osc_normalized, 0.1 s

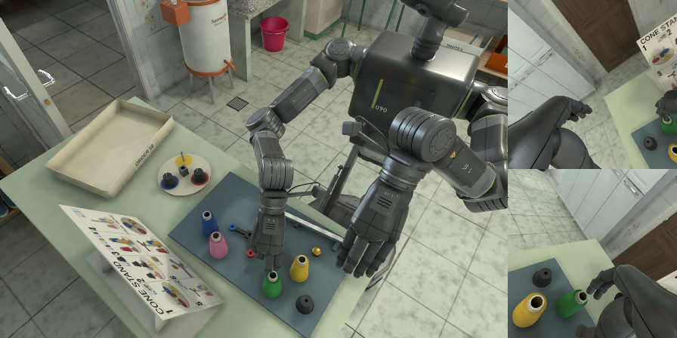R 623 -85 157, -1 1 -100, 91 42 0, 47, tips 15 16 124, 24 78 126, 7 77 126, -10 40 66, -21 39 59. L 603 72 380, 0 0 -100, -100 0 0, 96, tips 15 12 123, 21 -106 124, 4 -106 125, -13 -107 122, -28 -104 102. Camera 938 78 941, -51 -36 -78, -56 83 -1

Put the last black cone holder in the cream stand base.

[0.025, 0.139, -0.052, -0.004, -0.002, 0.000, 0.03, 0.000, 0.000, 0.000, 0.000, 0.000, 0.000, 0.000, 0.000, 0.000, 0.000, 0.000, 0.000, 0.000, 0.000, 0.000, 0.000, 0.002, 0.000, 0.000, 0.000, 0.000, -1.00, 0.000, 0.000, 0.000, 0.000, 0.000, 0.000, 0.000, 0.000, 0.000, 0.000, 0.000, 0.000, 0.000, 0.000, 0.000]
